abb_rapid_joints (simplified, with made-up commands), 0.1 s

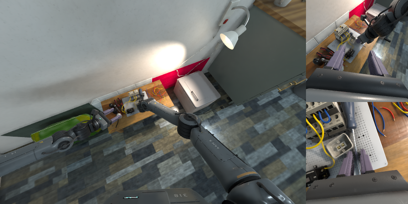R joints 51 -8 -90 39 -33 -37 -75, 560 77 315, 42 7 -91, 16 -99 0, 20. L joints 65 81 -115 124 7 -8 -119, 421 240 528, 60 -57 -56, -68 -73 0, 60. Torso joints 151. Base. Head -2 67. Camera 218 -2 1180, 39 -1 -92, -4 -100 0
T_ROB_R: MoveAbsJ [50.7,-7.9,-90.3,38.6,-33.0,-37.0,-74.9], v10, fine, tool0;
T_ROB_R: g_MoveTo 20.5;
T_ROB_L: MoveAbsJ [65.3,80.7,-114.8,123.6,7.5,-7.7,-119.0], v10, fine, tool0;
T_ROB_L: g_MoveTo 60.0;
Set_torso [151.0];
Set_base [0.0,0.0,0.0];
Set_head [-2.1,67.0];

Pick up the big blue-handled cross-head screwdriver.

T_ROB_R: MoveAbsJ [50.7,-7.8,-90.3,38.6,-33.0,-37.0,-74.9], v10, fine, tool0;
T_ROB_R: g_MoveTo 0.4;
